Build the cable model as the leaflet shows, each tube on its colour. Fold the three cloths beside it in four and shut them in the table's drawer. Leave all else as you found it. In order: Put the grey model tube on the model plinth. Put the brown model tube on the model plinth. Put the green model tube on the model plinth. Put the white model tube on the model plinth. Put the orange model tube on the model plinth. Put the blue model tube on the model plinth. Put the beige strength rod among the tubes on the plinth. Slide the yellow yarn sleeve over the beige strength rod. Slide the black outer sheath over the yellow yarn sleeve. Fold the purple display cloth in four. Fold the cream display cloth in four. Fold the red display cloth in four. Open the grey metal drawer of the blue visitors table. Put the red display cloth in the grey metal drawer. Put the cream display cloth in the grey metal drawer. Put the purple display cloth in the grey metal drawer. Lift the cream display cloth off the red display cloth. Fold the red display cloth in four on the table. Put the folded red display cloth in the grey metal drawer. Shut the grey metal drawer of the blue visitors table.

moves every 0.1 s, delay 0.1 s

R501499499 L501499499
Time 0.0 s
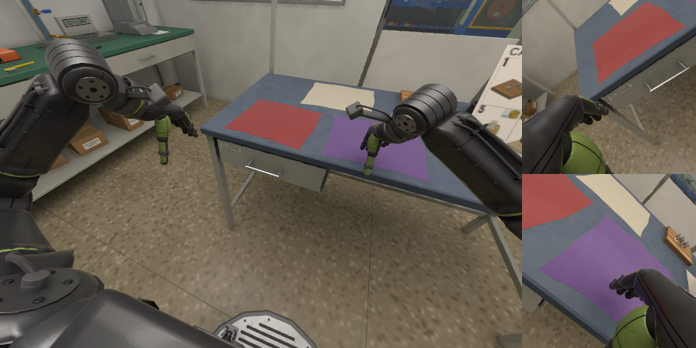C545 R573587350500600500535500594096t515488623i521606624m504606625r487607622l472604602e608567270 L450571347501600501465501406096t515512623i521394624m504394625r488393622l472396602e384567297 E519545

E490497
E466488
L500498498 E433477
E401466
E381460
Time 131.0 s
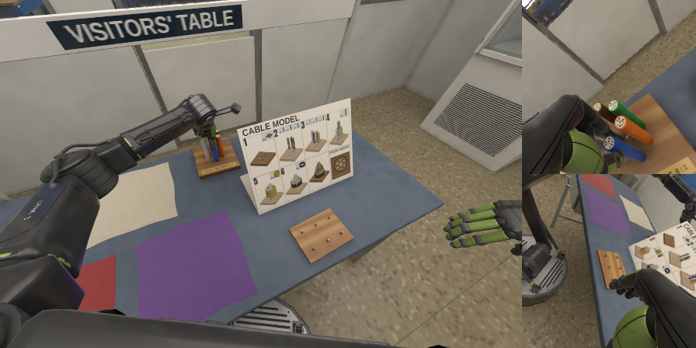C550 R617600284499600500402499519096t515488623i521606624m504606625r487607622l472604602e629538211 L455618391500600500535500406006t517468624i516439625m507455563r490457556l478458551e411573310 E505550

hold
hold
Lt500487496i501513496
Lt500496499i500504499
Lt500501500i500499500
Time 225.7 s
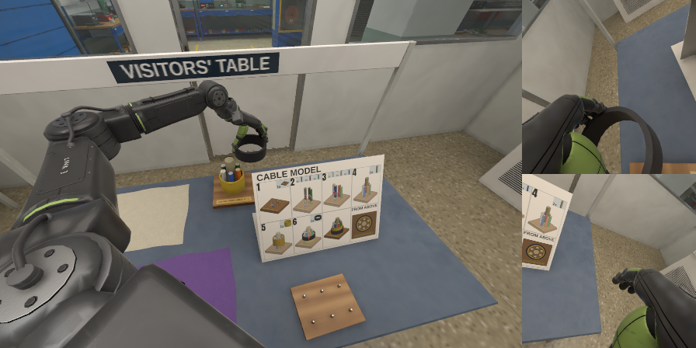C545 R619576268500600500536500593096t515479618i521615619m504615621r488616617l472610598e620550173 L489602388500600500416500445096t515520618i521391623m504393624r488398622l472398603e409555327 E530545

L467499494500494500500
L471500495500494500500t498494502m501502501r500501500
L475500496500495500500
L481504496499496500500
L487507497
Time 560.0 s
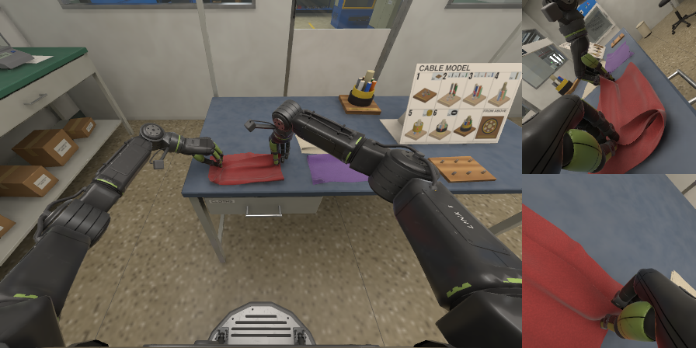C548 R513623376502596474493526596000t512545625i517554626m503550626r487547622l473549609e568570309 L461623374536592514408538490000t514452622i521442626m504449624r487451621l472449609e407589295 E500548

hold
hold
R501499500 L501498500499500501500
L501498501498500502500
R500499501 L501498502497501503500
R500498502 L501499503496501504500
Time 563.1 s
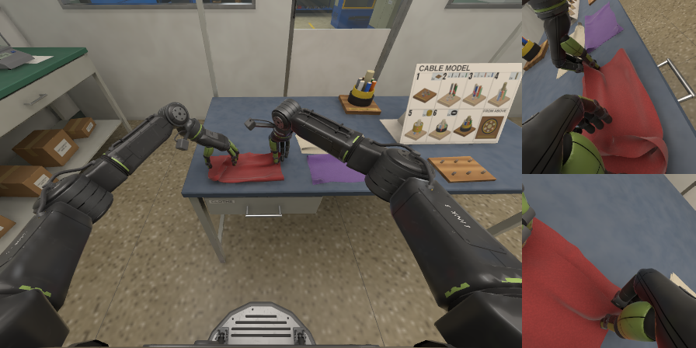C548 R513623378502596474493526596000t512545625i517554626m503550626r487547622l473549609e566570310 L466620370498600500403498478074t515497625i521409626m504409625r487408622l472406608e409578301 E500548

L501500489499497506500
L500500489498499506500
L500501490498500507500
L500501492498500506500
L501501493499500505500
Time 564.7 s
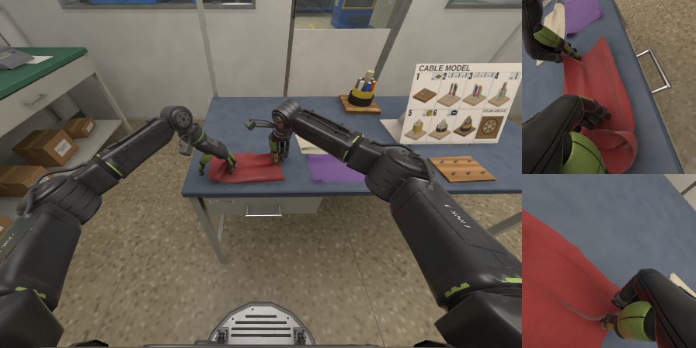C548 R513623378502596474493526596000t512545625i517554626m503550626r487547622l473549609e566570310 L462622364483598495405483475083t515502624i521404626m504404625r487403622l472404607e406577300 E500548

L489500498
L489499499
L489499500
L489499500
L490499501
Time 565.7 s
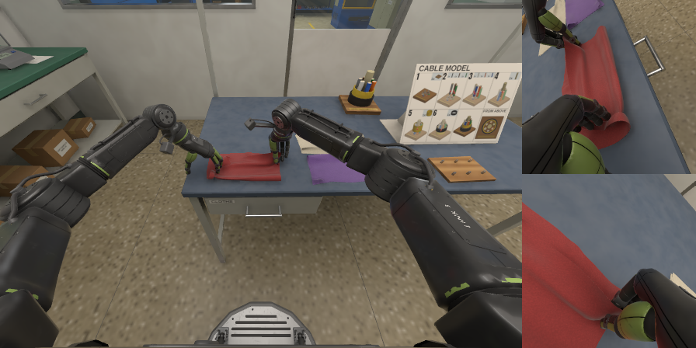C548 R513623378502596474493526596000t512545625i517554626m503550626r487547622l473549609e566570310 L449622366483598495404483476084t515502624i521404626m504404625r487403622l472404607e402576298 E500548

L492499506
L492499507
L493498507
L493498507
L493498507
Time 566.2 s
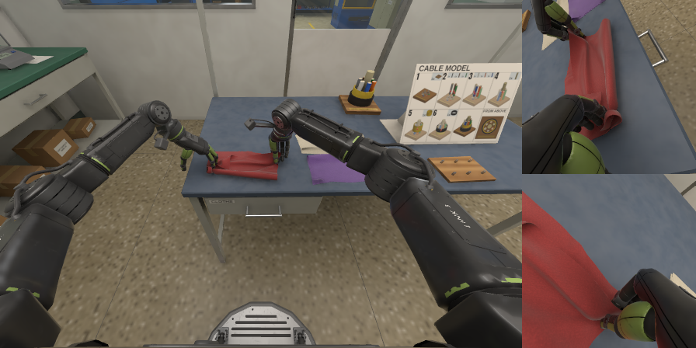C548 R513623378502596474493526596000t512545625i517554626m503550626r487547622l473549609e566570310 L445622370483598495404483476084t515502624i521404626m504403625r487403622l472404607e403575299 E500548

L493499507
L494499507
L494498507
L495498507501500501500
L496498506
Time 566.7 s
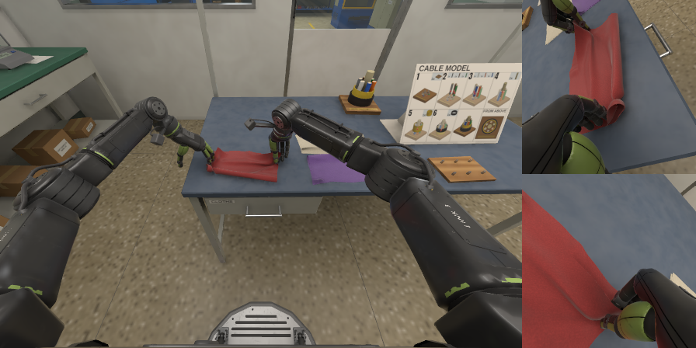C548 R513623378502596474493526596000t512545625i517554626m503550626r487547622l473549609e566570310 L441622375483598496404482476084t515502624i521404626m504404625r487403622l472404607e407573302 E500548

L497498504
L498498502
hold
L500499499
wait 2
R501499500501500500500t505523491i502482493m501493496r500501500l500501500 L501498499
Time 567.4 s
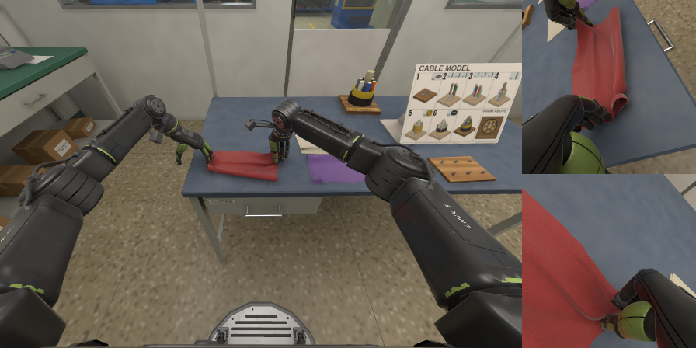C548 R513623378502596474493526596000t512545625i517554626m503550626r487547622l473549609e566570310 L440622376483598496405482476084t515502624i521404626m504404625r487403622l472404607e408573303 E500548

R501499501502500500500t504512495i503487495m501497497r500503500l499503500 L500498499
R501499501503500500500t503496499i503500499m501505499r500507500l499510501 L500497498500500499500
R500498502505500501500t502495500i503499499m501503500l500505500e504498500 L500496498
R500498503506500501500t501487499i500509498m500511499r500512501l500511500 L499496498500500499500
R501498504506500501500t501491500i500506499m500507500r500506500l500505499 L499496498
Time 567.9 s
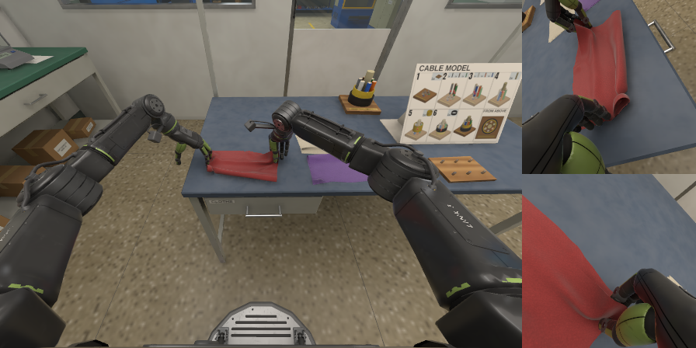C548 R513623380502598481492519598001t514539624i521555625m504555625r487555622l472557609e568570309 L439621376484599496404483476084t515502624i521404626m504404625r487403622l472404607e408572303 E500548

R502498504507500501500t501487499i500511499m500510499r500511500l500510500 L498496497501500499500
R501498504507500501500t500494500i500505500m500505500r500506500 L498496497e496497499
R501499504507500501500t500493500i500507500m500507500r500509500l500509500 L498497498500499499500
R501499504507500501500t500495501i500506501m500506501r500507500l500507500 L499496498500500498500t500499500m500501500r500504500l500502501
R501498504507500501500t500494501i500507501m500507501r500507500l500507500 L499496498500500498500i500501500r500501500l500499499
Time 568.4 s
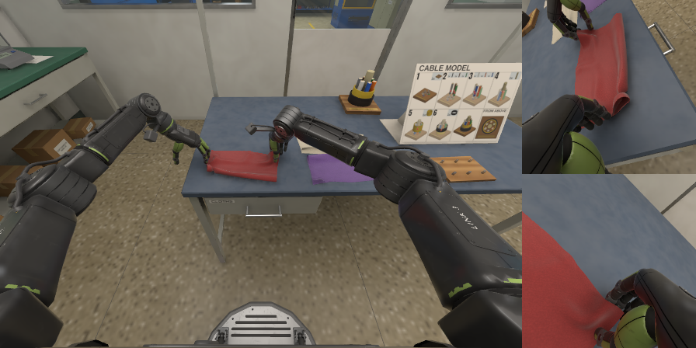C548 R513622383500600493492507599026t515526624i521567625m504567625r487568622l472570609e572571308 L438620376486599496404486476084t515502624i521404626m504404625r487404622l472405607e406572302 E500548

R500497504506500501500t500495500m500505500r500505500l500505500 L499495498i499500500r500503500l500501500
R500497504506500500500t500494500i500506500m500506500r500506500l500506500 L499494498501500499500i500501500r500499500l500498499
R500497505506500500500t500496500i500503500m500503500r500503500l500503500 L500493498501500498500r500502500l500499500
R500496505506500501500t500493500i500506500m500506500r500506500l500506500 L500494498t500495500i500503500m500502500r500499500l499496499
R500496504506500501500t500495500 L500494498500500498500t501500500i500499500m500501500
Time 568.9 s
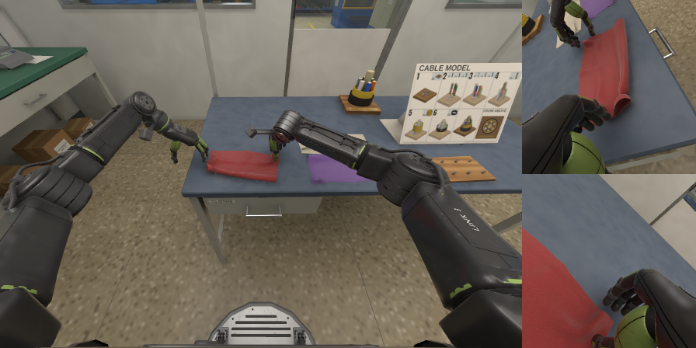C548 R513621387500600504492496600041t515519625i521575626m504575625r487575622l472577609e573572308 L438617375489599497404489476080t515500625i521405626m504405625r487406622l473406607e404571301 E500548

R501497504506500501500t500493500i500507500m500507500r500507500l501506500 L500494498501500498500t500496500i500502500m500502500r500499500
R501497505506500501500t500496500i500504500m500504500r500504500 L499494498501500498500t501500500i500501500m500501500l500499500
R500496504506500501500t500493500i500507500m500507500r500507500l500507500 L499493498501500498500t500501500r500501500
R500496504506500500500t500496500i500504500m500504500r500504500l500504500 L500493498500500498500t500501500i500499500r500502500l500501500
R501495505505500500500t500494500i500506500m500506500r500506500l500503500 L501493498500500498500t500495500i500502500m500502500
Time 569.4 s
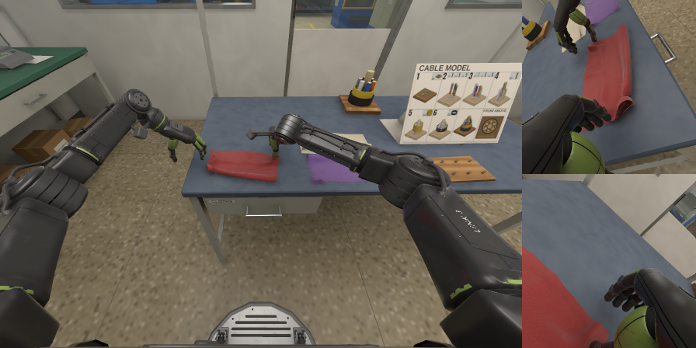C548 R513620390499599515493485599060t515510625i521584626m504584625r487585622l472587609e574573307 L437615375493600498403493476078t515499625i521407626m504406625r487406622l472405607e403571300 E500548

R502492506504500500500t500496500m500504500l500503499 L501492499501500498500t500498500i500503500m500503500r500503500
R503489506504500501500 L501492499501500498500t500494500i500504500l500501501
R503488505 L502492499501500497500t499500500m500502500r500502500l500502501
R504488503501500500500l500501500 L503493499t500495500i500502500
R505487501 L503494499500500498500t500501500i500499500r500502500
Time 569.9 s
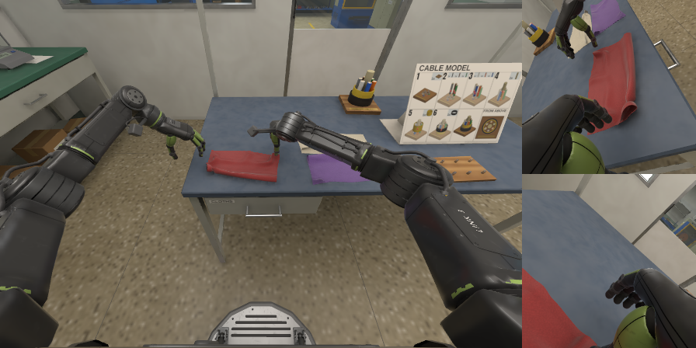C548 R514615393498598520493480598067t515506625i521588626m504588625r487588622l472590608e575572308 L437611375497600499403497476070t515494625i521410626m504410625r487409622l472408608e402571300 E500548

R506487500e503492501 L503494499t500496500i500502500m500501500
R505489499e503492501 L502495499501500499500t500501500i499500500l500501500
R504491499 L502496499501500499500t500496500i500503500m500501500
R503493499 L502497498t500502500i500501500m500502500l500501501
R503493499
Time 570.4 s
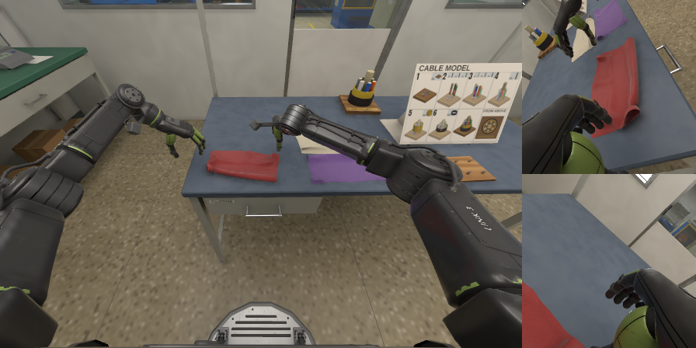C548 R516610394499598521493479598067t515506625i521588626m504588625r487588622l472590609e576569308 L438610375500600500403500476065t515492625i521412626m504411625r487411622l472410608e402571299 E500548

R502495499 L501498499m500501500
L501498499500500499500
R501499499 L501498499
R501499499 Ll500499500
hold
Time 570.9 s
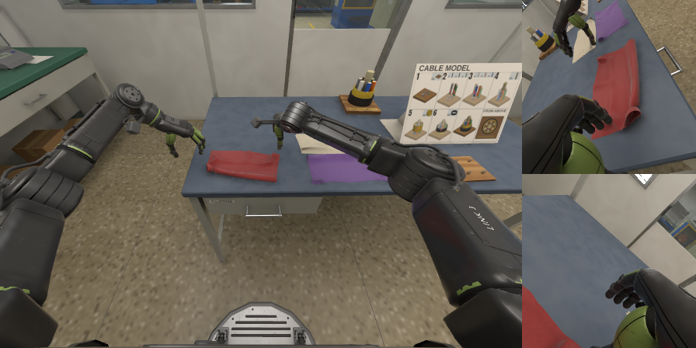C548 R516609394499598521493479598067t515506625i521588626m504588625r487588622l472590609e577568308 L438609375501600500403500476067t515494625i521412626m504412625r487411622l472409609e402571299 E500548

L502498498500499500500r500501500l500501500
R500498498500498500500 L504498495500497500500t500496500i500502500m500501500l500501500
R499498497500496500500i500501500 L506497491500496499500t500498500m500502500r500502500l500501500
R499497497499493500500t500504500i500499500m500498500 L509496487500494498500t500494500i500503500r500502500
R498497496499491500500t500499500i500501500m500499500r500499500l500499500 L512495483500491497500t500498500m500503500r500504500l499500499
R498496495499489500500t500505500i500498500m500498500 L516494478500488495500t500494500i500503500m500502500r500503500l499499499
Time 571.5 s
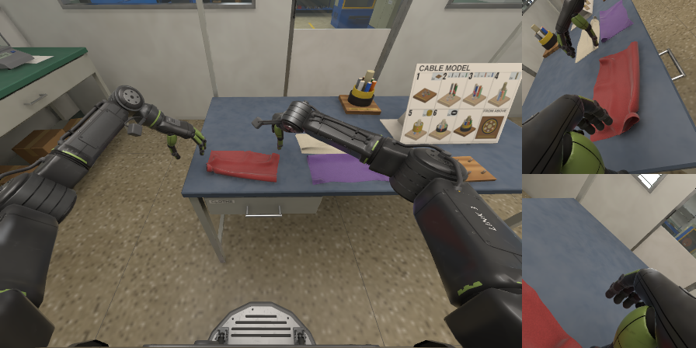C548 R516609393497598519485481597065t515507625i521588626m504587625r487588622l472590609e578568307 L441608371503600500405502468062t515490625i521415625m504414625r487413622l473415610e396573294 E500548

R497496494498486500500t500500499l500499500 L518493474500486495500t500499500i500503500m500504500r500504500l499499499
R497496495498485500500t500504500i500499500r500499500 L519493472500485495500t500495500i500503500m500501500l499499498e478502477
R496496495498485500500t500499500i500499500r500499500l500499500 L520493472500485494500t500499500i500503500m500504500r500504500l499497498
R495496494498485499500 L521495472499485493500t500494499i500503500m500501500l500501498
R494497494498485499500t500499500i500501500r500499500l500499500 L523497474499485494500t500499500i500503500m500504500r500503500
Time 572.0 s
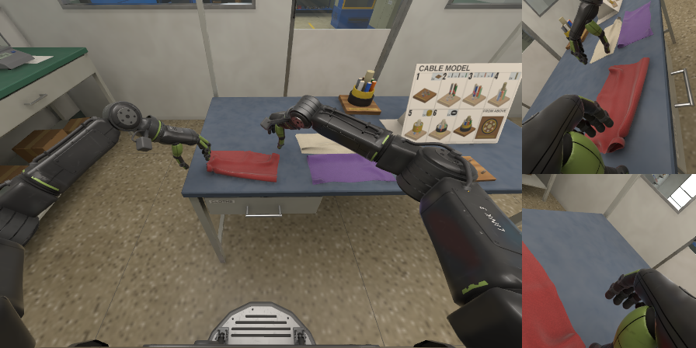C548 R513607390494599515460484590062t515509624i521586626m504586625r487587622l472588609e580566307 L451605358512599502417511445053t515486625i521419625m504418625r487418622l472416609e384575282 E500548

R492498493498486499500i500499500m500499500 L525500476501486494500t500494499i500504500m500502500l500503500
R490500493498486499500i500501500m500499500r500499500l500499500 L527504477502486494500t499500500m500504500r500503500l500503500
R488501492498485499500t500504500i500498500r500499500 L528506477502485494500t500495500i500503500m500501500
R487501492498485499500t500501500m500499500r500499500 L529507478502486494500t500500501m500504500r500503500l500503500
R487501492499486499500t500505500m500498500r500499500 L529508479502486494500t500496500i500503500m500501500
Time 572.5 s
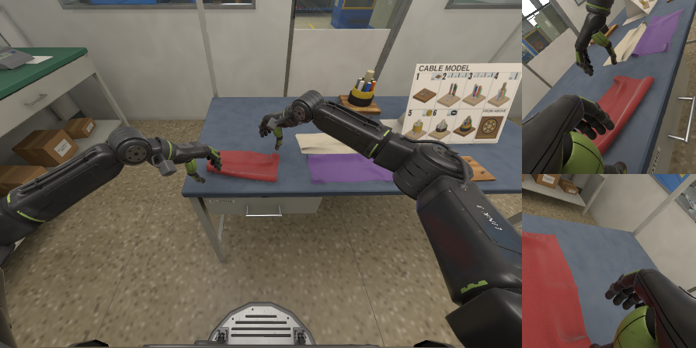C548 R507608387493599509437488577060t515510624i521586626m504585625r487586622l472587609e577567308 L465607346522597509437521425044t515481624i521423626m504421625r488422622l473420609e381579275 E500548

R486501492499486498500t500499500i500498500m500499500r500499500l500499500 L530508479502486494500t499500500m500504500r500503500l500503500
R487501491498485498500t500499500 L530508478502485494500t500495499i500503500m500501500
R487500492498485499500t500499500i500501500r500499500 L529507479503485495500t500499500m500504500r500503500l500503500
R487501492499486499500i500499500m500499500 L529507480503485495500t501496500i500503500m500501500
R486502492499486499500i500501500r500499500l500499500 L529509481503486495500t500501500i500501500m500503500r500502500l500502500
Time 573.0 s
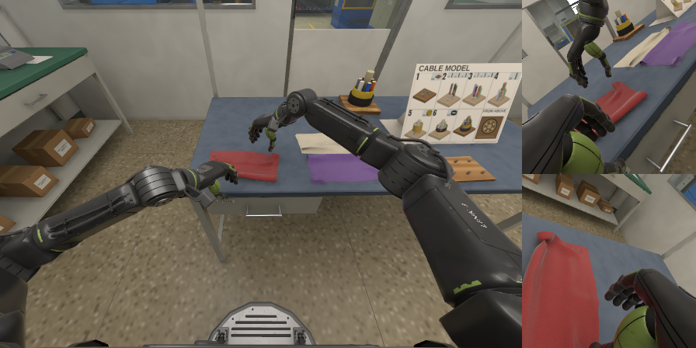C548 R500609383493600504418492557059t515510624i521584626m504584625r487585622l472586609e569568310 L480612335529594519462530412037t515478624i521427626m504426625r488426622l472424609e389594275 E500548

R487503492499487498500t500505500i500498500m500498500r500499500 L527513485503487495500t500497500i500503500m500501500
R487504493499488498500t501500500i500501500m500499500r500499500 L526518490503489496500t500501500i500501500m500499500r500501500l500501500
R486505494499490499500t500504500i500498500m500498500 L524524496503491497500i501500500m500501500r500501500e528528495
R486506495499491499500t500499500m500499500r500499500 L522529501503493498500i500499500m500502500l500501500
R486508495500491498500 L521532504503493498500
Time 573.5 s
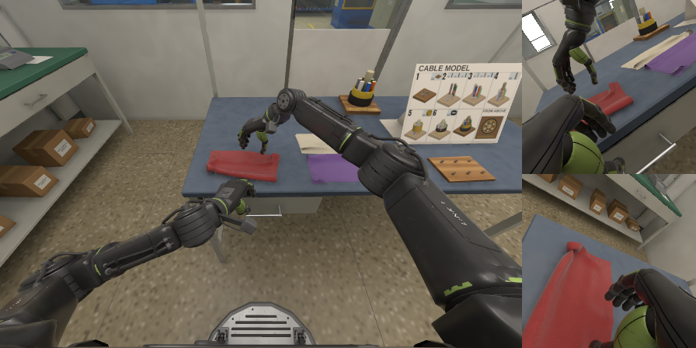C548 R492611380496600501407495537055t515513625i521583626m504582626r487583622l472585609e559568311 L494622330531590530484536408035t515477624i521429626m504427625r488428622l472425609e404611272 E500548

R487507495500492498500r500499500l500499500 L521532504503494498500
R488506495500492499500 L519529504503494498500
R490505496500493499500 L516525503502495498500t500499500i500501500
R491505496500495499500e482494500 L514521502502496498500e516510494
R493503497500496499500e487493500 L511517502502496499500
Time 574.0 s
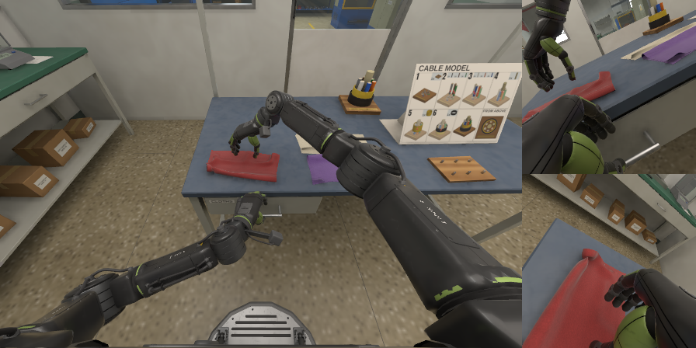C548 R485616378498600500403498524055t515512625i521582626m504582626r487583622l472584609e549567312 L503637333531588537495540409034t515477624i521429625m504429625r488428622l472426609e416620266 E500548

R495502498500497499500e488495499 L508512502501497499500
R497501498500497500500e490497499 L506508501501498499500
L504504500
L502501499
R500499498
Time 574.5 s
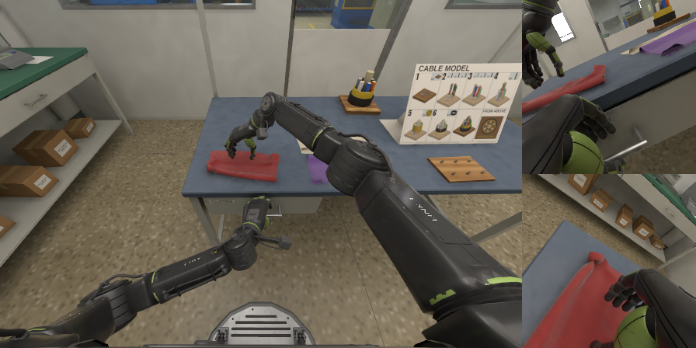C548 R483617378499600500402499519055t515512625i521582626m504582626r487583622l472584609e545566312 L507643334531586540500542409033t515477624i521430625m504429625r488428622l472426609e420622265 E500548

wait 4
L500499500
hold
hold
hold
L500500500
L500502500
L501504500
